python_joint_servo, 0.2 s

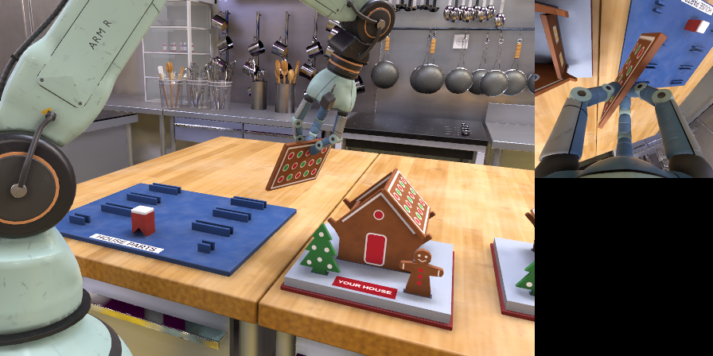R joints 36 22 84 24 80 -114, 440 -213 214, 5 37 -93, 32 88 37, 5, tips 0 -14 146, 7 6 144, -6 5 145. Torso joints 287. Base. Camera -362 -467 385, 88 37 -28, 40 -92 3
arm.servo_j([0.629, 0.391, 1.472, 0.415, 1.390, -1.993])
arm.gripper.move(0.005)
arm.move_thumb(0.000, -0.014, 0.146)
arm.move_index(0.007, 0.006, 0.144)
arm.move_middle(-0.006, 0.005, 0.145)
torso.move(0.287)
base.move(0.000, 0.000, 0.000)

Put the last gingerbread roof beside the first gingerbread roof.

arm.servo_j([0.717, 0.510, 1.292, 0.402, 1.528, -2.203])
arm.gripper.move(0.000)
arm.move_thumb(0.000, -0.005, 0.142)
arm.move_index(0.002, 0.001, 0.140)
arm.move_middle(0.001, -0.001, 0.140)
